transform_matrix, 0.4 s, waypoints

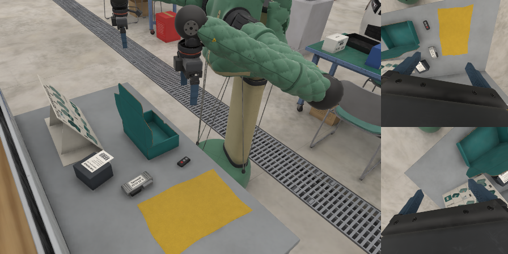R 637 85 426, 0 0 -100, 0 100 0, 110. L 476 706 495, 0 0 -100, 0 100 0, 110. Base. Camera 674 1411 939, -22 -75 -63, -97 26 4
right matrix: -1.000 0.001 -0.004 0.637 0.001 1.000 0.001 0.085 0.004 0.001 -1.000 0.426; gripper: 0.110
left matrix: -1.000 0.001 0.001 0.476 0.001 1.000 0.001 0.706 -0.001 0.001 -1.000 0.495; gripper: 0.110
base: 0.000 0.000 0.000

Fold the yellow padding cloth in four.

right matrix: -1.000 0.001 -0.002 0.635 0.001 1.000 -0.002 0.090 0.002 -0.002 -1.000 0.427
left matrix: -1.000 0.000 0.003 0.474 0.000 1.000 -0.001 0.710 -0.003 -0.001 -1.000 0.493
base: -0.016 0.045 0.027
